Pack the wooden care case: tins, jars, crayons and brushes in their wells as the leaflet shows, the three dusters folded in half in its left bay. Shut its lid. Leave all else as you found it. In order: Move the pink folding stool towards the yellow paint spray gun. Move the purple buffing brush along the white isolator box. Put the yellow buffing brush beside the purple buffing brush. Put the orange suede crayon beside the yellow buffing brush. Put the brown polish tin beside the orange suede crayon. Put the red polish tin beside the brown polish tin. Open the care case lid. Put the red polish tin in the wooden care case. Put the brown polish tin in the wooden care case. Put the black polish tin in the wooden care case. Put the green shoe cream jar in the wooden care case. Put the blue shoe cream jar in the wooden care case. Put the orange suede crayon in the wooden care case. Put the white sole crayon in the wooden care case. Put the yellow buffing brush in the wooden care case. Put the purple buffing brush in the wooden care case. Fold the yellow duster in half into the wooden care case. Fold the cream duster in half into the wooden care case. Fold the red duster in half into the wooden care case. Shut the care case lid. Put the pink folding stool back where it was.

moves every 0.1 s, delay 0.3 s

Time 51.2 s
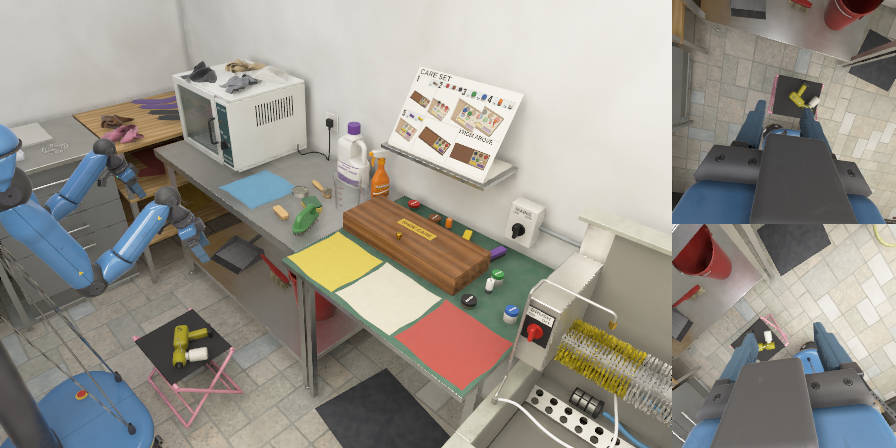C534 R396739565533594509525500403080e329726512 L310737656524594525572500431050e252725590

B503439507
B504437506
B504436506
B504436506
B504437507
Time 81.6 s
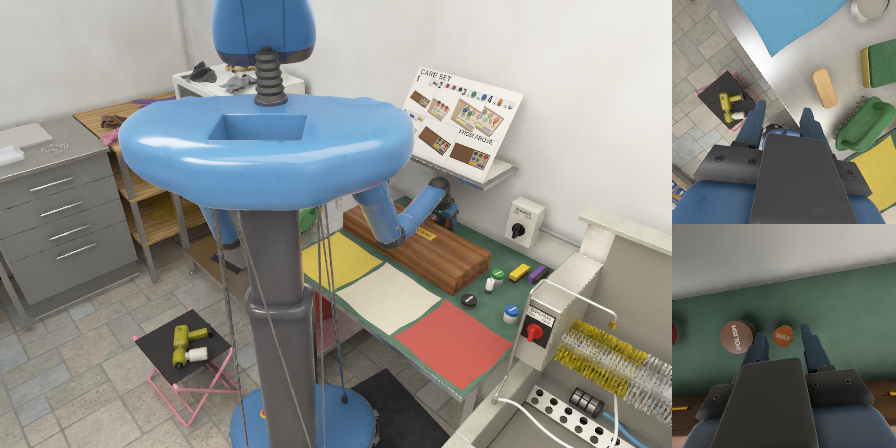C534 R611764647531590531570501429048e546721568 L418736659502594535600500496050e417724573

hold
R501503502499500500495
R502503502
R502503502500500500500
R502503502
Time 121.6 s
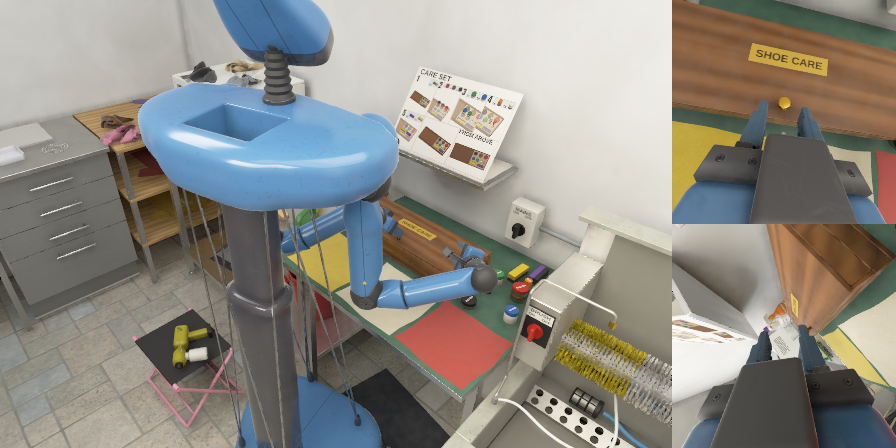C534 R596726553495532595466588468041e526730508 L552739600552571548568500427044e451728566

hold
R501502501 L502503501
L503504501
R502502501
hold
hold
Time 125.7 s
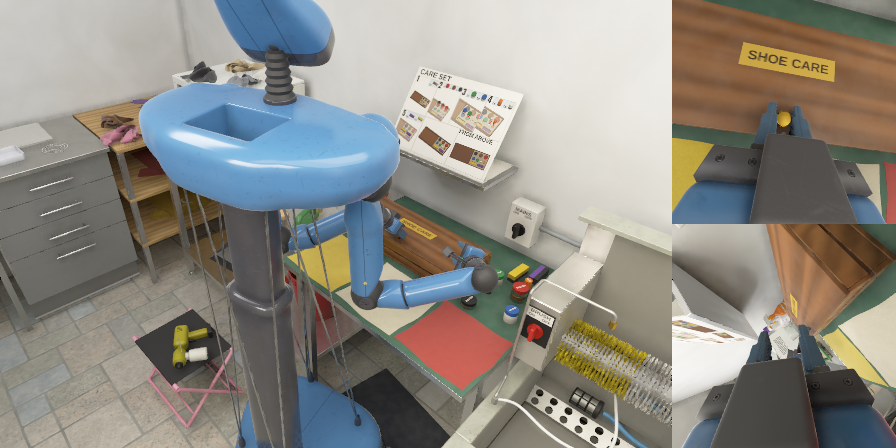C534 R596726554494532595466588468041e526730508 L558746605550574545567500426022e456727568

L500495501498500502500
L500495501498500502500
L500494500498500503500
L500494500498500503500
L500494500498500502500
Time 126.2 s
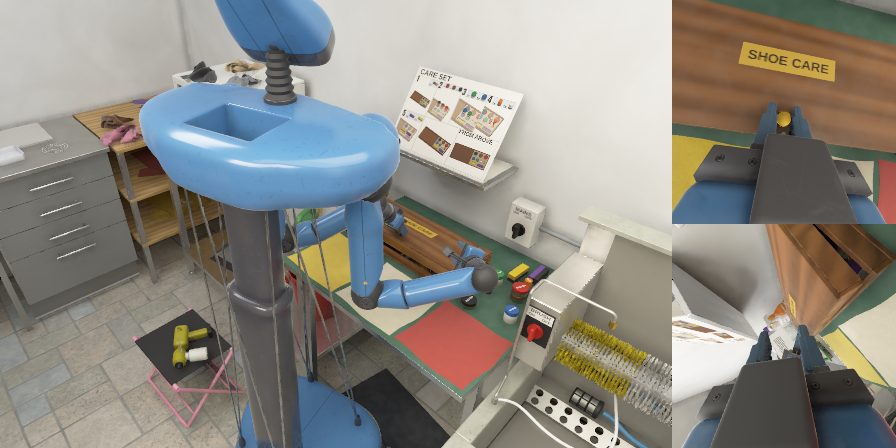C534 R596726554494532595466588468041e526730508 L559744606546578542567500426022e460726569

L500494500498499502500
L500494500498499503500
L500494500498500503500
L500494500498500503500
L500494500498500503500
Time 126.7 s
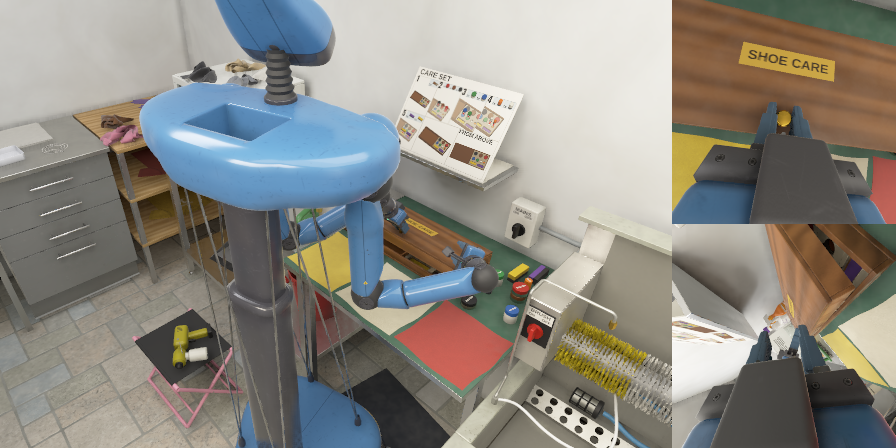C534 R596726554494532595466588468041e526730508 L560741606543582539567499426022e464724571

L500494500497500503500
L500493500
L500494500498500502500
L500494500498500503500
L500493501498500503500
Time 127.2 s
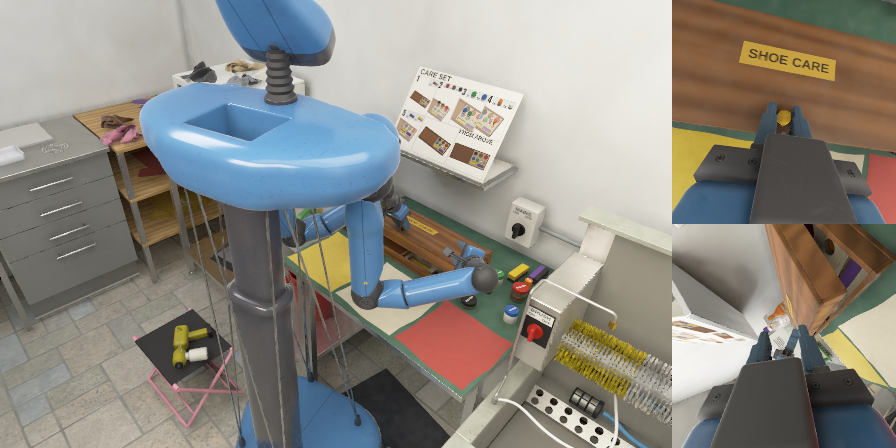C534 R596726554494532595466588468041e526730508 L560739607539585535567500426022e469722572

L500493501498500503500
L500494501498500503500
L500494501498500503500
L500494501497500503500
L500493501497500503500
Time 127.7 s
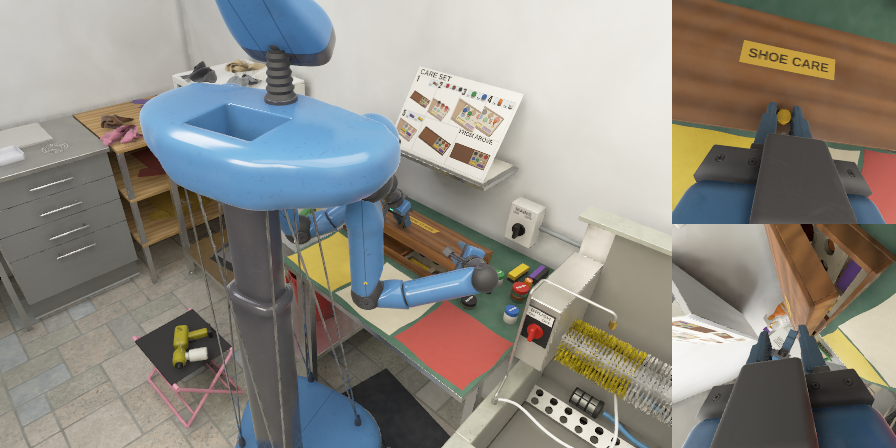C534 R596726554494532595466588468041e525730508 L561736608535589531567500426022e474720574

L501493501498499503500
L501493501498499503500
L501493501498500502500
L500494501498500502500
L500494501498500503500
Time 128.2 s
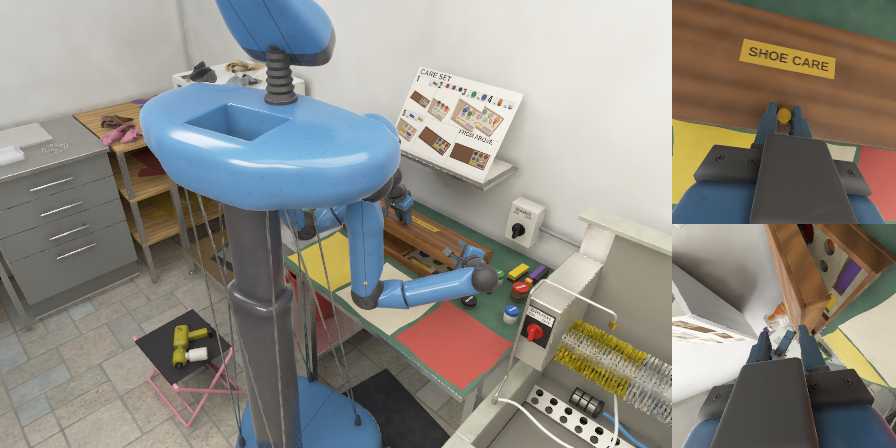C534 R596726554494532595466588468041e525730508 L562734608530591527568500426022e477717576

L501493501498500503500
L501493501498500503500
L501493501498500503500
L501493502498500503500
L501493502498500503500
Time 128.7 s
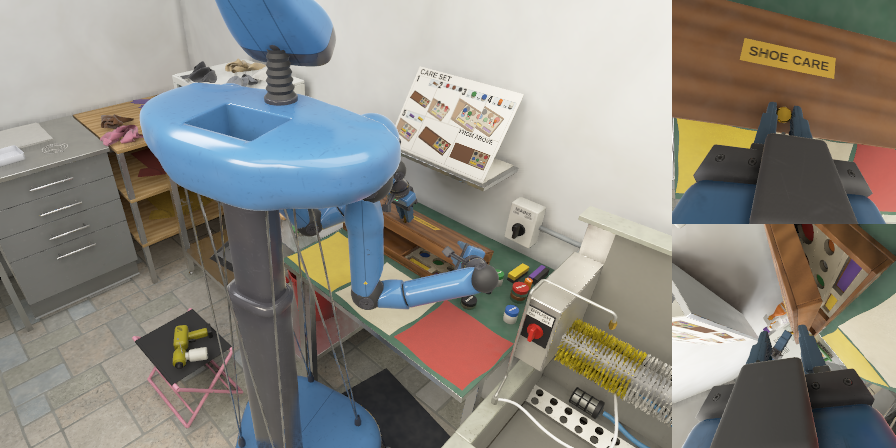C534 R596726554494532595466588468041e525730508 L563731609526594523568499426022e482714578

L501493502498500503500
L501494501498500502500
hold
hold
hold
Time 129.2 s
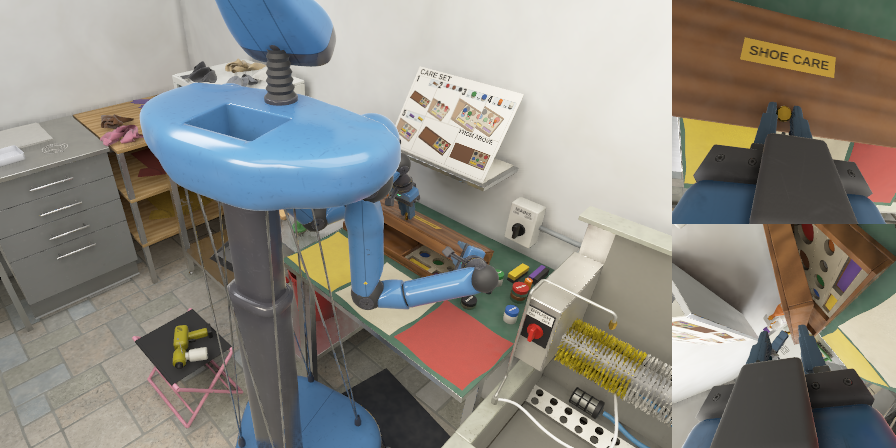C534 R596726554494532595466588468041e525730508 L564729610522596520567500426022e486711580

hold
R501502501500500501527
R501504501501500500500
R501506501
R501507501
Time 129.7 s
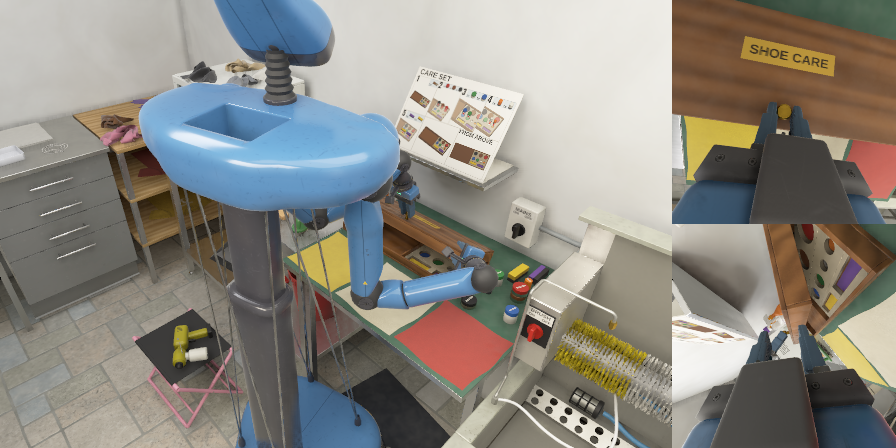C534 R596726554494532595465588468041e525730508 L564728610522596519567499426021e486711580

R501507501501500500500
R501507501501500499500
R501507501501499499500
R501507501
R501507501501500500500
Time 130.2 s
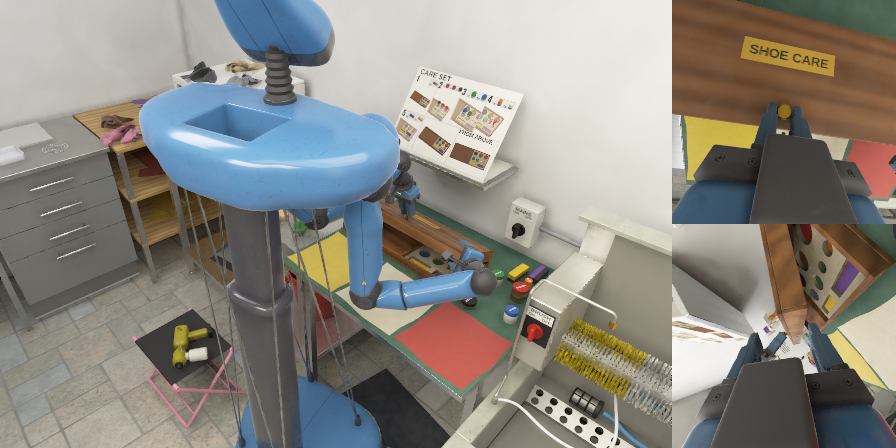C534 R596728554495530595466589470068e525730508 L564728610522596519567499426021e486711580

R501507502501500499500
R502507502
R502507501501499499500
R502507501
R503506503
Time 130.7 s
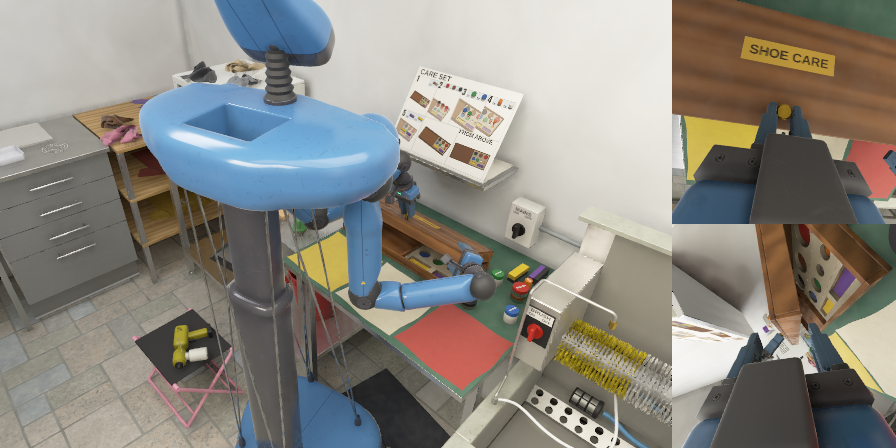C534 R596731555494529596468590471068e524730508 L564728610522596519567499426021e486711580

R504505504
R504504504
R504504504
R504504504
R504504504
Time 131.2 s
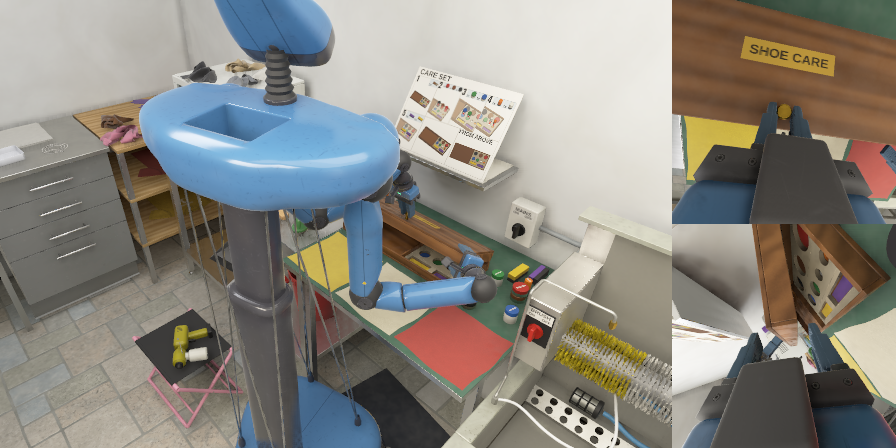C534 R597734556494528596469591472068e524730508 L564728610522596519567499426021e486711580

R504504504
R504505504
R504504505
R504504505
R504504504
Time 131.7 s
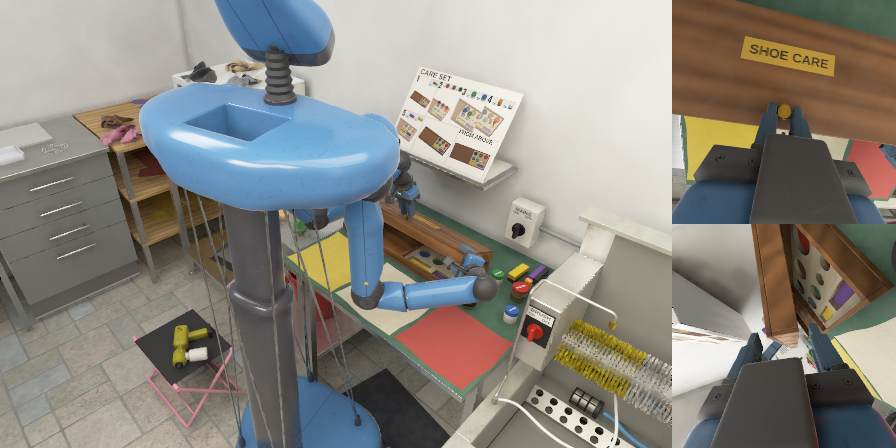C534 R599735558494528596469591472068e526730508 L564728610522596519567499426021e486711580

R504504504
R504504504
R504504504
R504504504
R504504504
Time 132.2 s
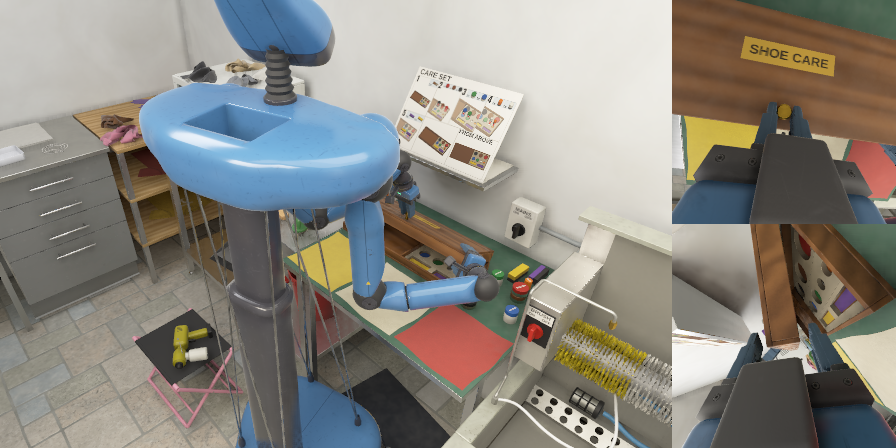C534 R600736560494528596469591472068e527730508 L564728610522596519567499426021e486711580

R505504504
R505504505
R504504505
R504504504
R504504504
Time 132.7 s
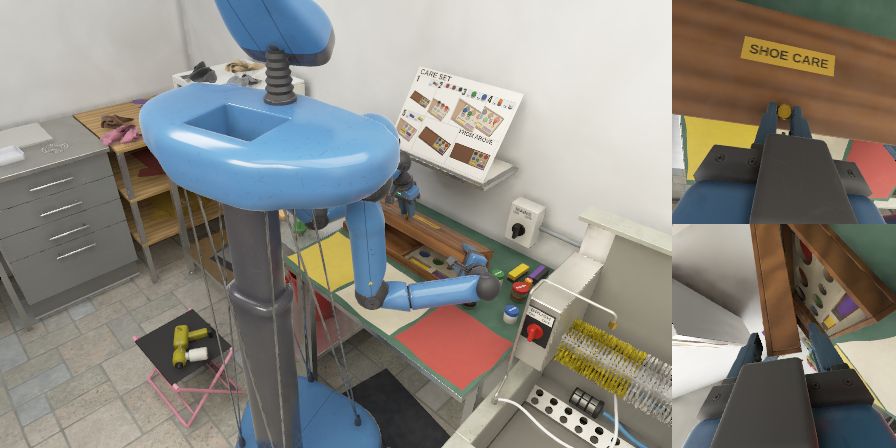C534 R602738563494528596469591472068e528730508 L564728610522596519567499426021e486711580

R504504504
R504504504
R504504504
R504503503
R502503502
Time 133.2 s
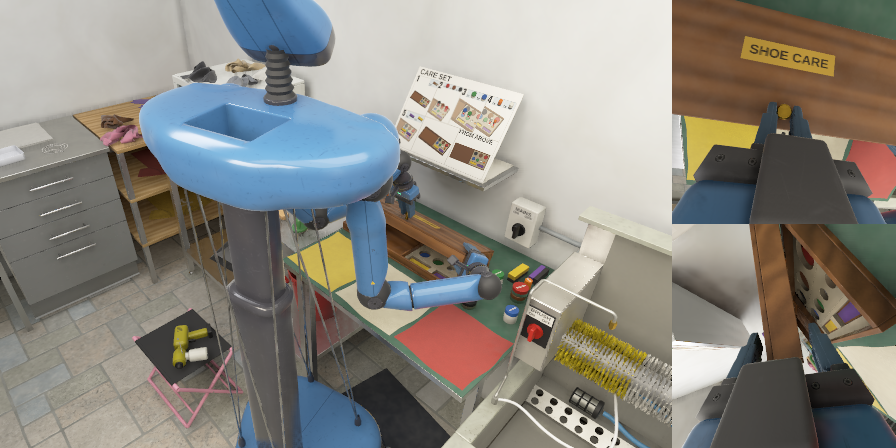C534 R604739565494528596469591472068e530730508 L564728610522596519567499426021e486711580

R501502501
hold
hold
hold
R502500501500500501495
R502499501
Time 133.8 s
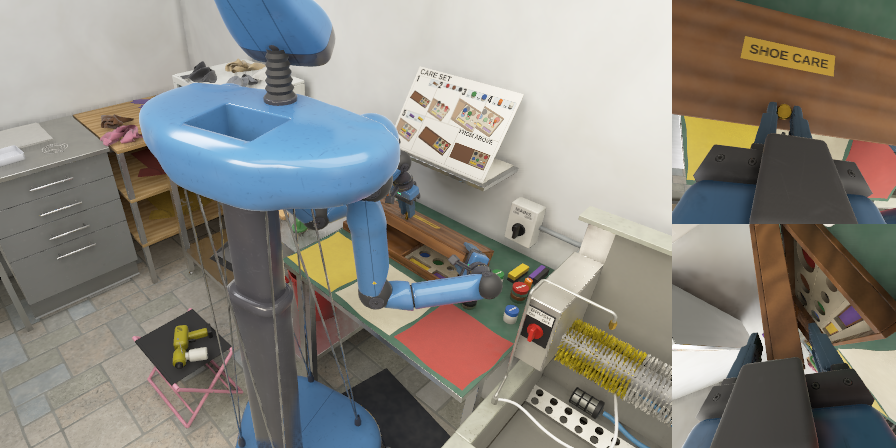C534 R604739566494528596469591472068e531730508 L564728610522596519567499426021e486711580

R502500501
R502501501499500500494
hold
R501502500
hold
hold
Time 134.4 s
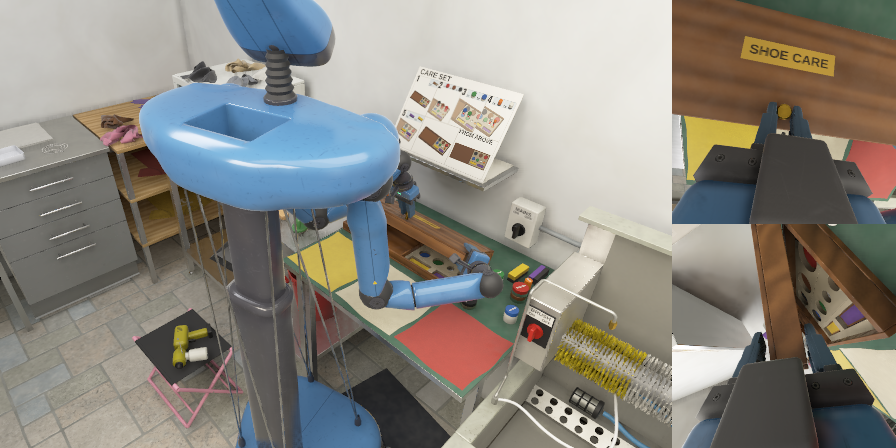C534 R605739566493528596468590471056e531730508 L564728610522596519567499426021e486711580

L501501500
hold
hold
hold
L502501501500500500523
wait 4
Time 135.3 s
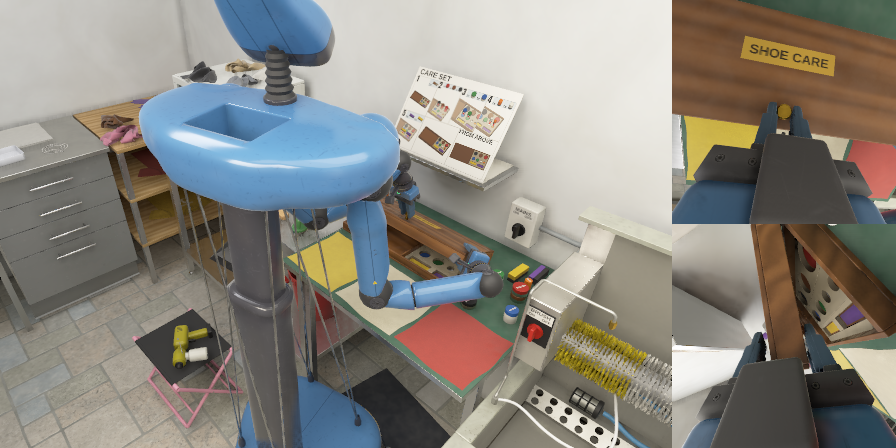C534 R605739566493529596468590471057e531730508 L564728610522596519567499426026e486711580

hold
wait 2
L498491498503500498500
L492481496506500495500
L481482497508500492500
L469490499509500491500
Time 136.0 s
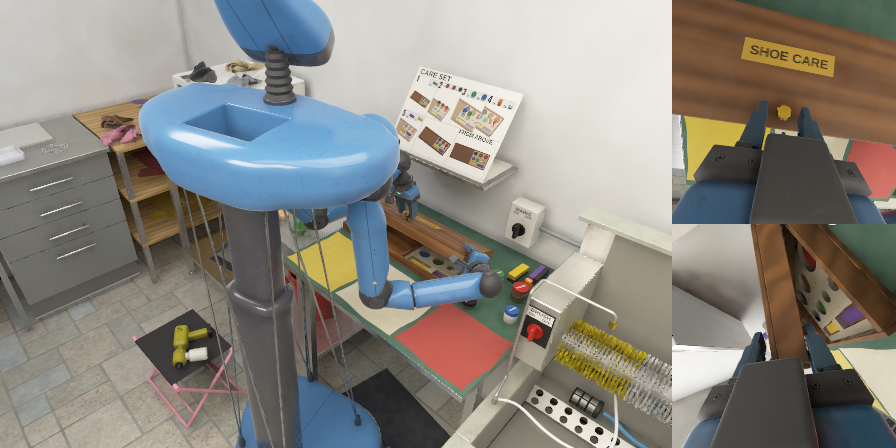C534 R605739566493529596468590471057e531730508 L563727610522596519567499426044e486711580

L462496500509500490500
L460499502509500490500
L460502505508500492500
L460505508506500494500
L462509515
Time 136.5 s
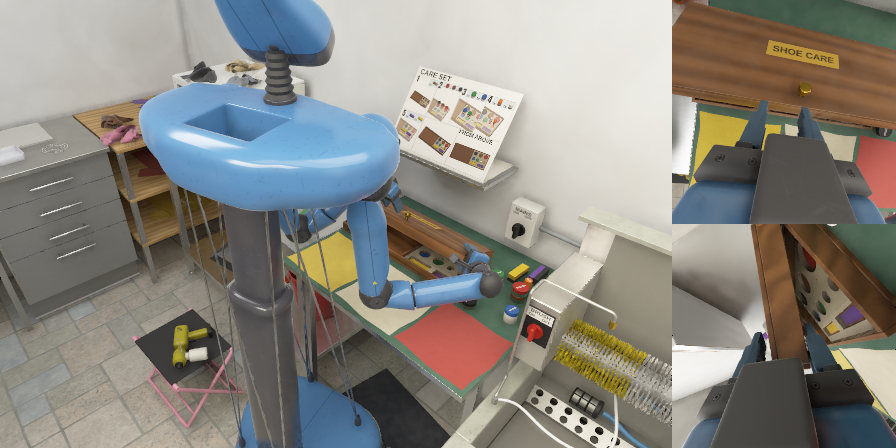C534 R605739566493528596468590471057e531730508 L546720609539585535567500426044e467723573

R502502500500500501500 L464511521
R502502501 L465512524500500501500
L465513523499500502500
L465513523
L465513523499500501500
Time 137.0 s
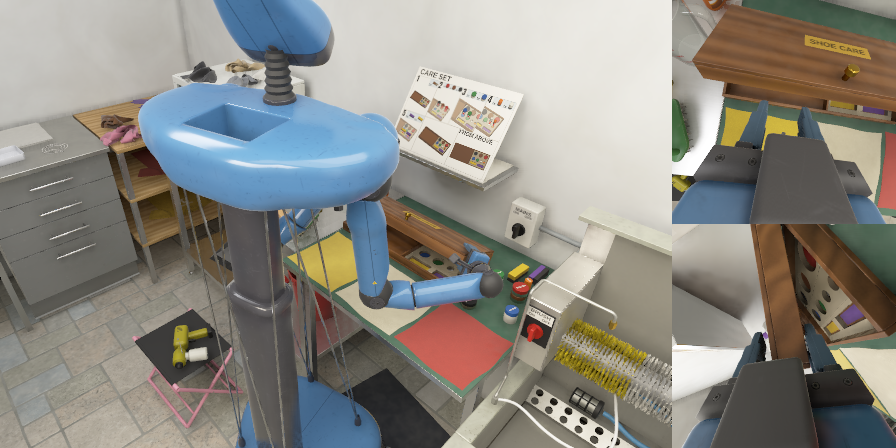C534 R605739566493528596468590471057e532730508 L526723616544581540567500426044e449728571

L468512521
L472510519500500502500
L478509515
L484507511
L492505506
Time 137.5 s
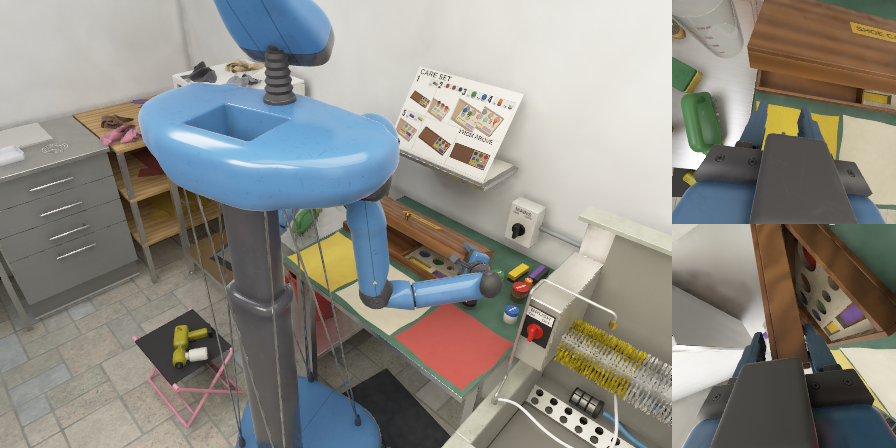C534 R605739566493528596468590471057e532730508 L506729628543582538567500425044e435730567

L499502503
hold
L502501500499499500500
hold
hold
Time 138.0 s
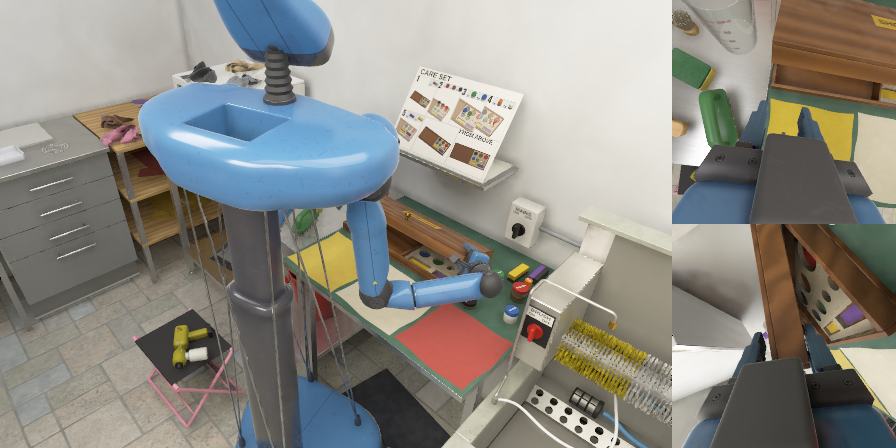C534 R605739566493528596468590471057e532730508 L499731632542582538567501425044e432730564

R504498502498500502506
R506494504496500504500
R508491506495500506500
R509489507494500509500 L502502501
R511487509494501510500
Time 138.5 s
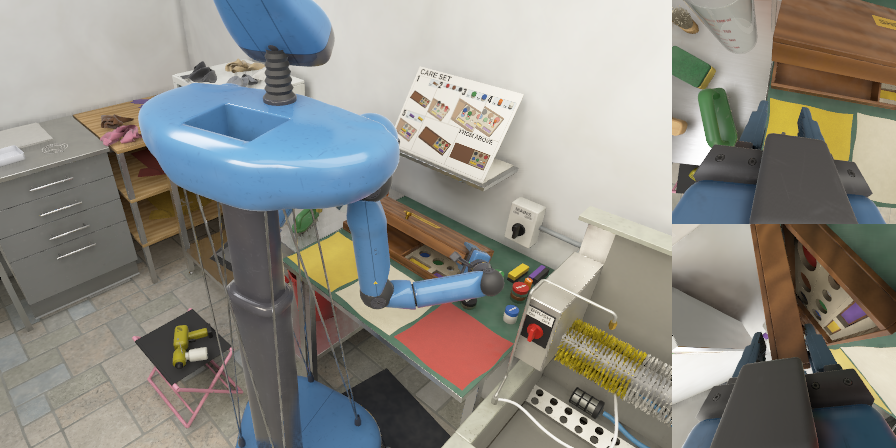C534 R605737567493530595466589469057e532730508 L499731632542583538567500426044e432730565

R512487510495502509500
R512487510495502509500
R513488511495502509500
R514489511494502509500
R514490511494502509500
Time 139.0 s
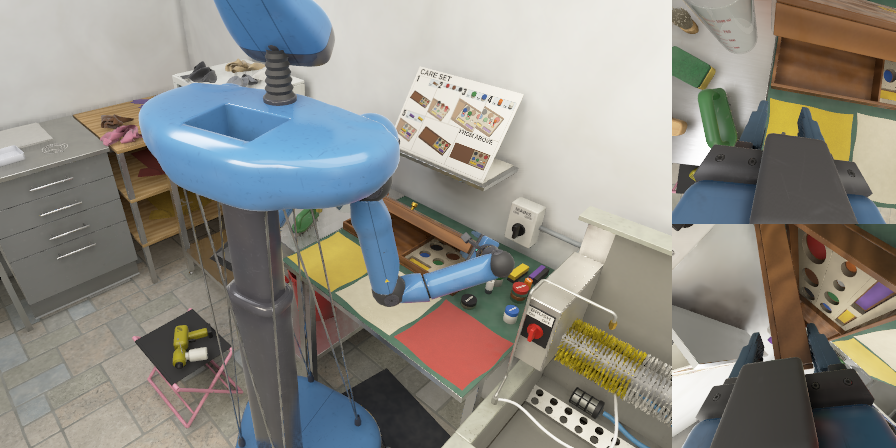C534 R610729571488539591450577461063e543728510 L500731632542583538567500426044e432730564

R515491512495503509500
R515492513495503509500
R515493513494503509500
R516493513494503509500
R516495513494503509500
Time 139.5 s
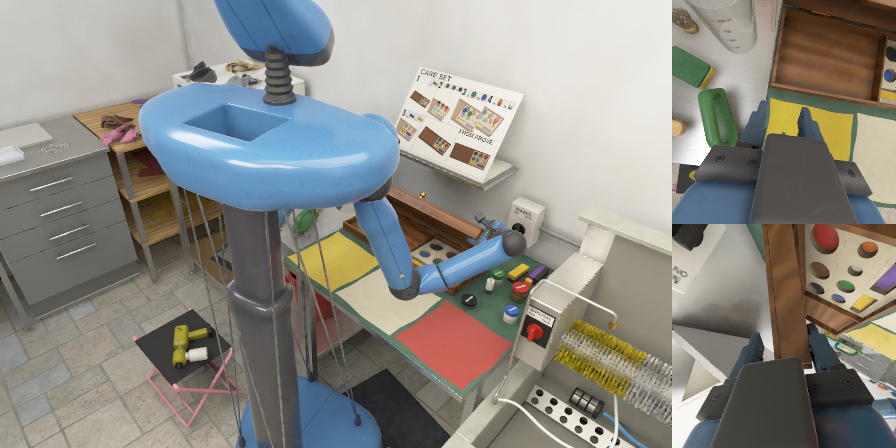C534 R616723577485545588438565456063e552725513 L500731632542583538567500426044e432730564

R516496514494503508500
R517496514494503508500
R517497514494503508500
R517499514494503508500
R517500513494503508500
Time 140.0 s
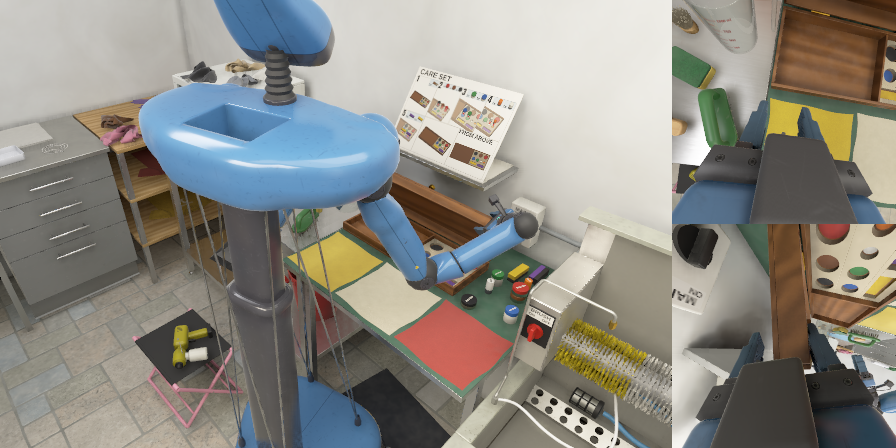C534 R624719584482553583426548453063e564720517 L500731632542583538567500426044e432730564

R516501512494502508500
R514502511494502507500
R511502509495502505500
R509502506497501503500
R506502503498501502500
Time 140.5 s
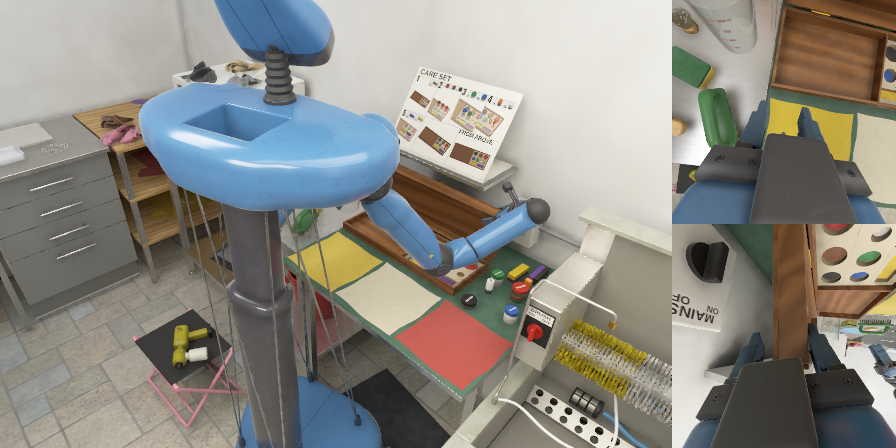C534 R632718592476560577417529452063e577711524 L500731632542583538567500426044e432730564

hold
R502502501500500500500
hold
hold
R503503501500500501500
R504503502499500501500
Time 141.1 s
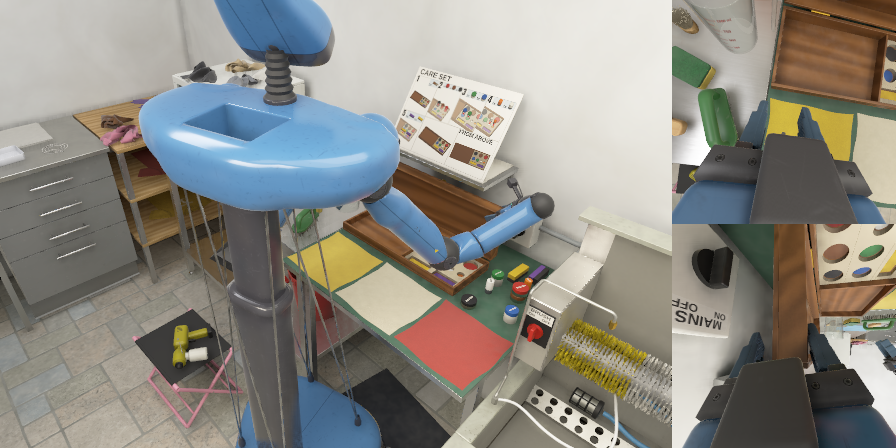C534 R634718593476562575416525452063e579709526 L499731632542583538567500426044e432730564

R505503502498500502500
R506503503498500502500
R506503504498500502500
R506503504498500502500
R506503503498500503500
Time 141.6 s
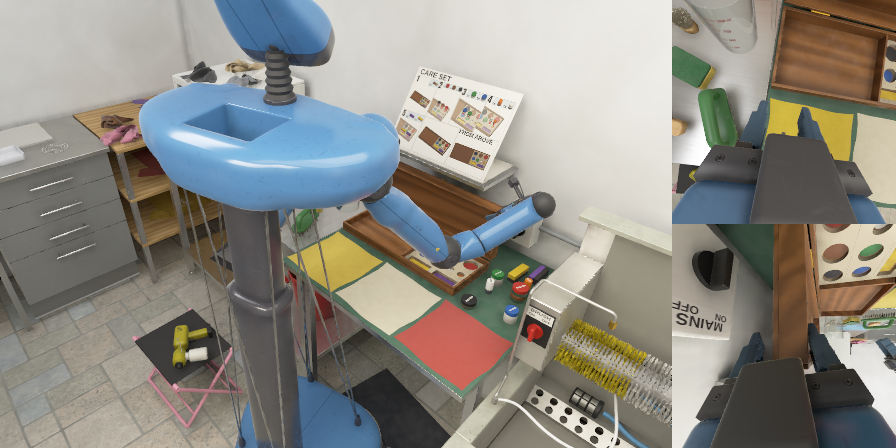C534 R635718594474562574415522452063e580708527 L500731632542583538567500426044e432730564

R505503503498500503500
R505503504498500502500
R506503504498500502500
R506503504498500502500
R506503503498500502500
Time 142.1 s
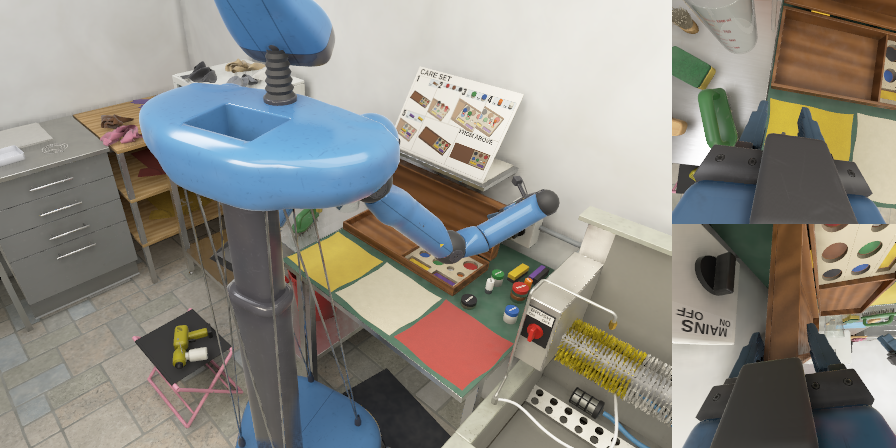C534 R637718595471564571414516451063e583705528 L500731632542583538567500426044e432730564

R506503503498500502500
R506503503498500502500
R505503503498500502500
R505503503498500502500
R506504504498500503500
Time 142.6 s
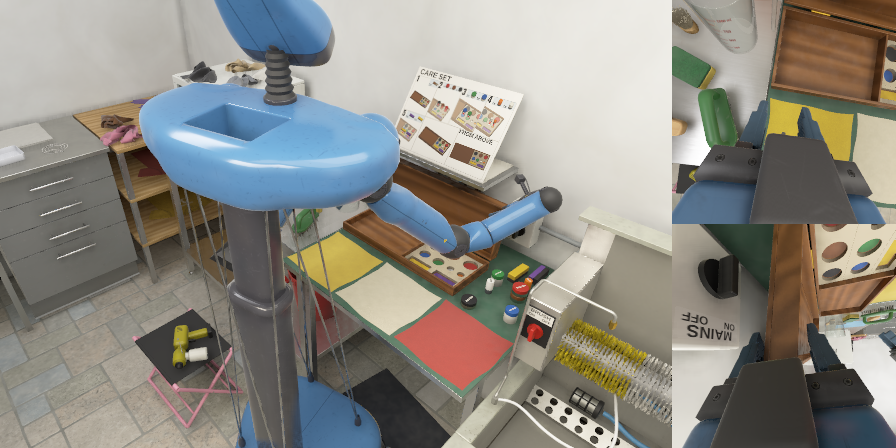C534 R639719597469566569414511450063e587701531 L500731632542583538567500426044e432730564

R506504504
R506503503498500502500
R506503503498500502500
R506503504498500502500
R505504504498500502500
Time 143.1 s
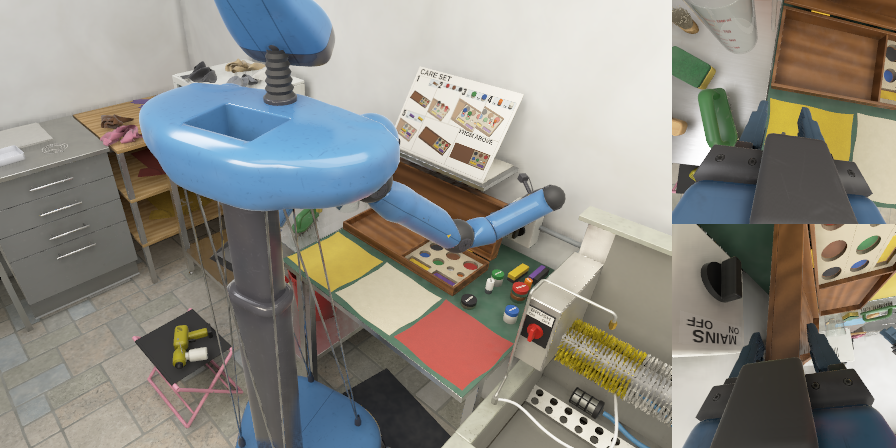C534 R640720599466566567413506450063e589698532 L500731632542583538567500426044e432730564

hold
R504502502499500501500
hold
hold
hold
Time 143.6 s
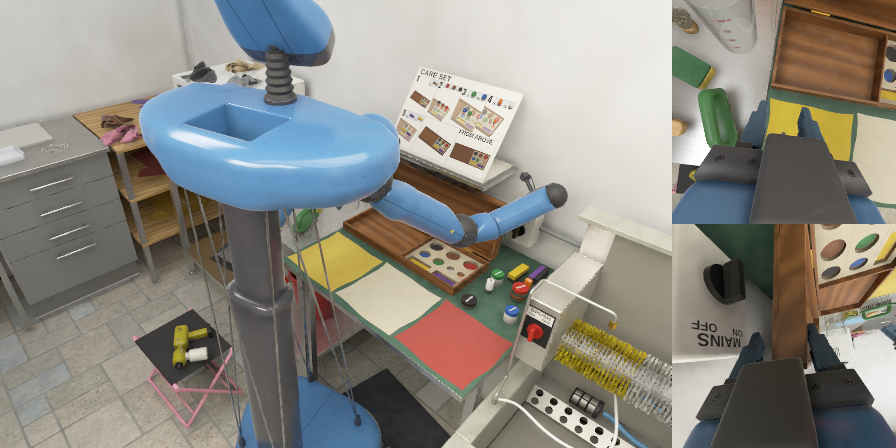C534 R642720600464567564413501450063e592694534 L500731632542583538567500426044e432730564

hold
hold
hold
R504503501
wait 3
R503502501501500500500
R503502500501501499500
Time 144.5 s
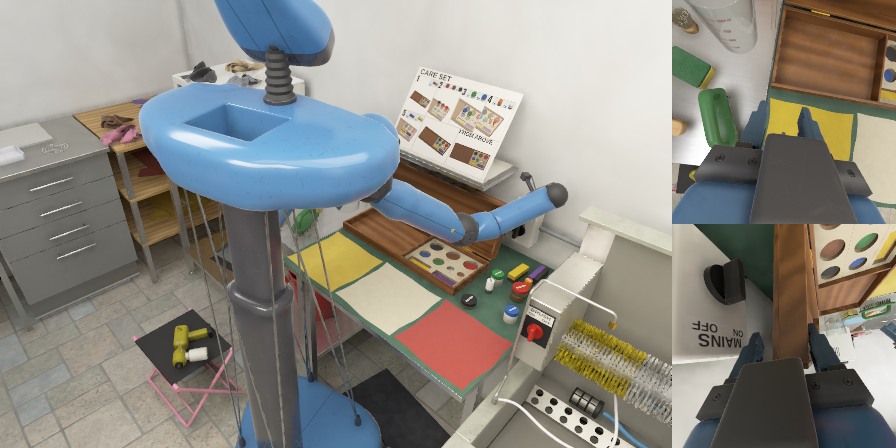C534 R642720600464568564413501450063e592694534 L499731632542583538567500426044e432730564

R502501499501501499500
R501501499502500499500
hold
hold
hold
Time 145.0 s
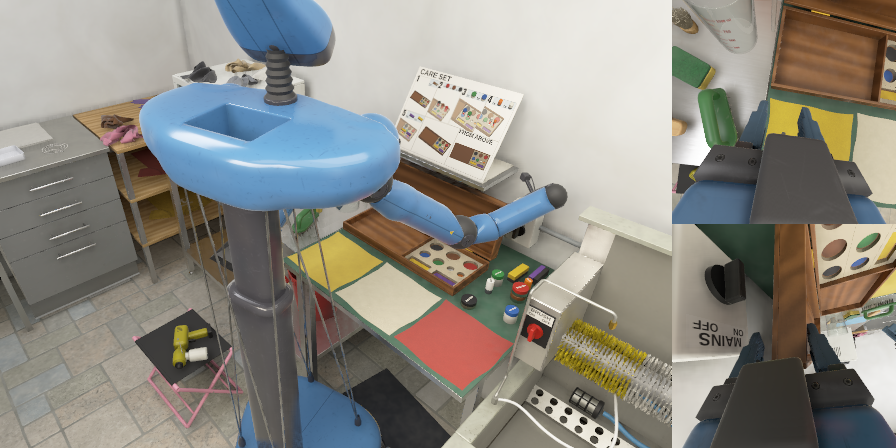C534 R642720599465567566413503451063e591695533 L500731632542583538567500426044e432730564

hold
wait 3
R510497493
R518492485
R523493479500498497500
R524497476500496493500
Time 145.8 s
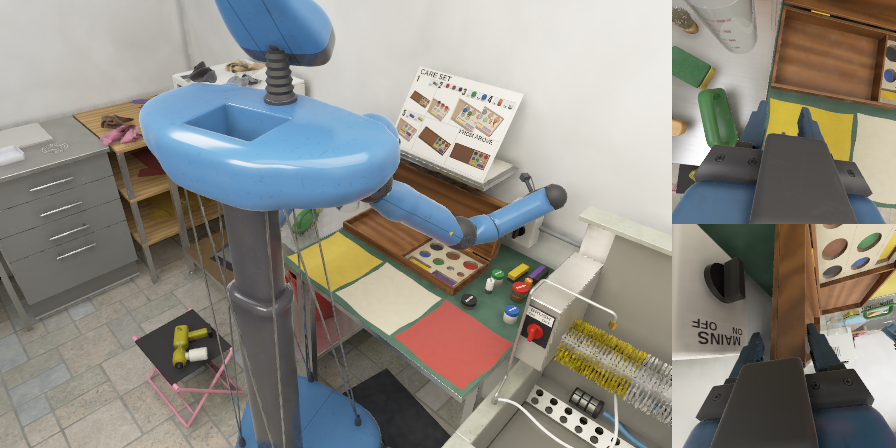C534 R642719599465566566413504451063e592695532 L500731632542583538567500426044e432730564

R519504479500494490500
R511513485499492488500
R506516489499491487500
R503515490499491487500
R502515491499491487500
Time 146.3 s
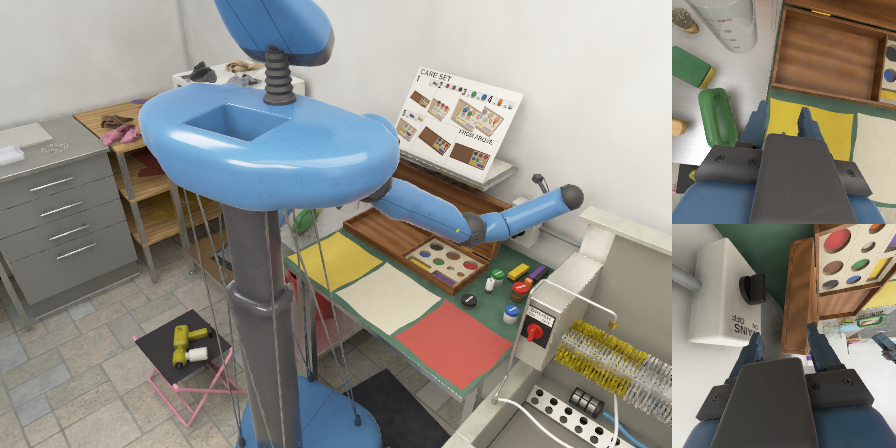C534 R650717589468569565417512446063e596691529 L500731632542583538567500426044e432730564

R502514492499490487500
R502515493499490488500
R503515493499490488500
R502515493498490488500
R501513493498489489500
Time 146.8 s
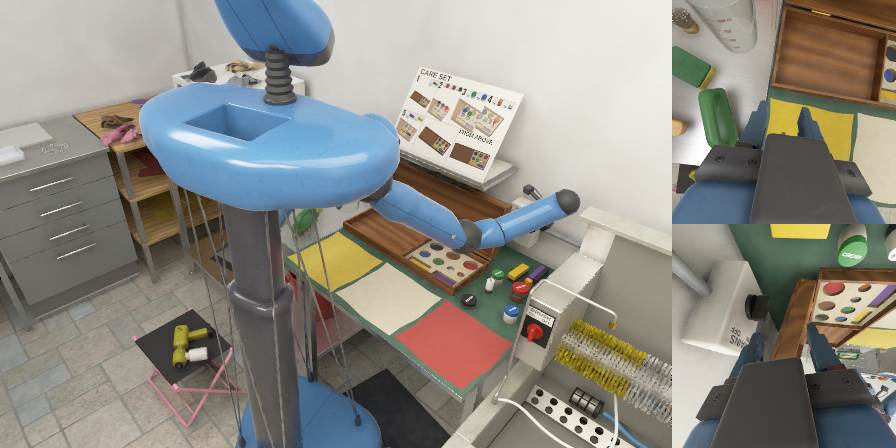C534 R651724583475577558433530432063e593696527 L499731632542583538567500426044e432730564

R501513492498489489500
R502512491497489488500
R502512490497489489500
R503512489497489490500
R503512488497489490500
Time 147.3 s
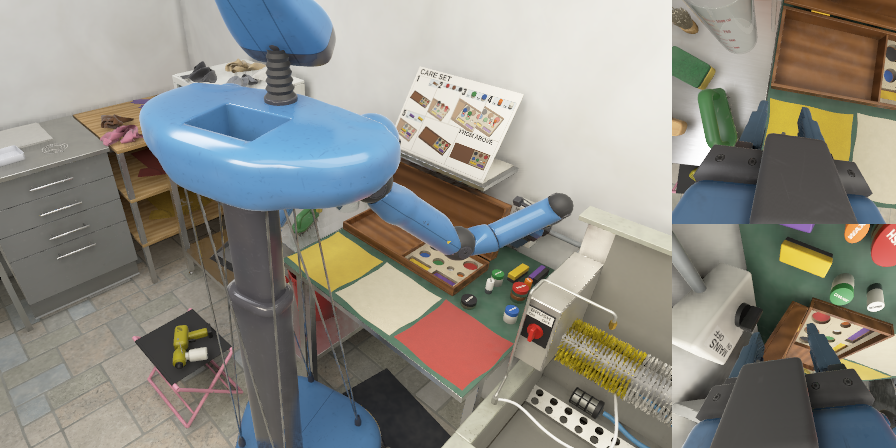C534 R651730578483584552456541420063e588701526 L500731632542583538567500426044e432730564

R503512488496489490500
R503511488496488490500
R502511489496488490500
R502510488496488490500
R502510488496488491500
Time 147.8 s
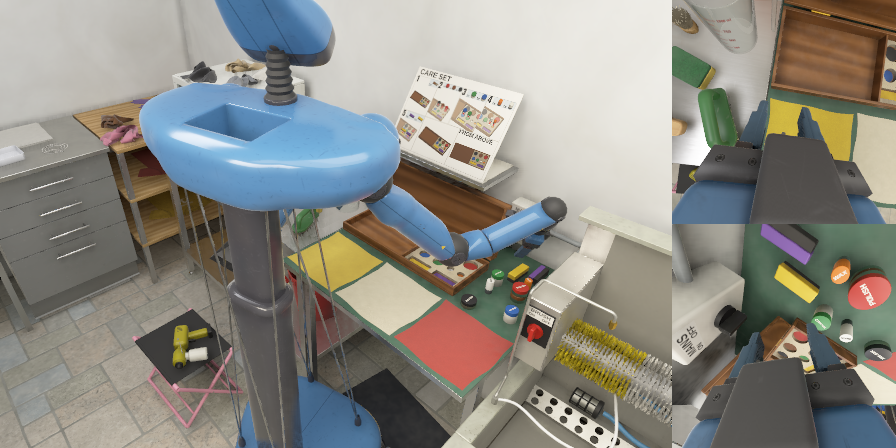C534 R651736571491590543486542410063e584706525 L500731632542583538567500426044e432730564

R502510487495488492500
R502509487495488492500
R501509487495487492500
R501509487494487492500
R501508487494488492500
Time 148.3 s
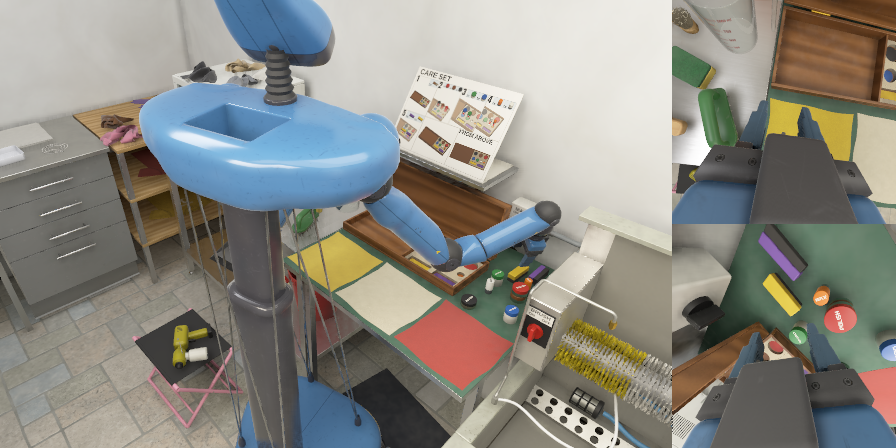C534 R651740565498593536512536407063e580709524 L499731632542583538567500426044e432730564

R501508487494488492500
R501507487494487493500
R500507487494487494500
R500507486493487494500
R500507486493487494500
